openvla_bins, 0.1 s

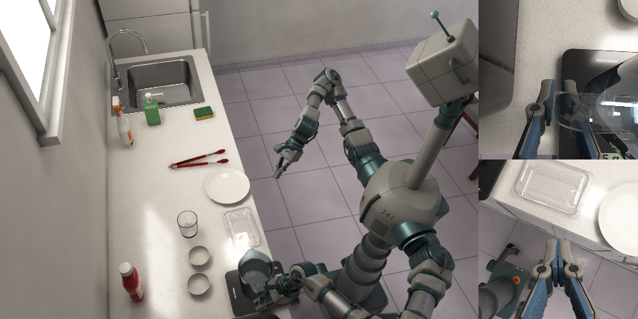R 144 58 1446, -45 81 38, -63 -59 51, 0. L 68 476 1231, -56 62 55, -24 -75 61, 10. Base. Camera 1354, 0 -66 -75

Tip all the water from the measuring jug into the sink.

128 128 128 128 128 128 0 130 121 123 131 129 128 0 128 128 128
